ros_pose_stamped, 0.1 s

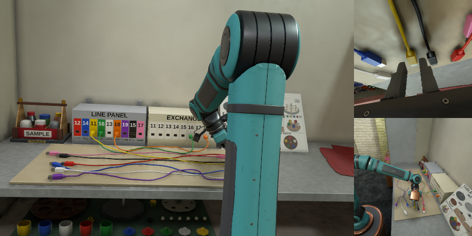R 606 -237 40, -19 -54 -82, 94 -33 0, 22. Camera -344 260 381, 94 -27 -19, -26 -96 6
pose: {position: {x: 0.6058, y: -0.2373, z: 0.0403}, orientation: {x: 0.778, y: 0.554, z: -0.243, w: 0.172}}
gripper: {position: 0.0218}

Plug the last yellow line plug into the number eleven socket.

pose: {position: {x: 0.6057, y: -0.2381, z: 0.0282}, orientation: {x: 0.780, y: 0.551, z: -0.243, w: 0.173}}
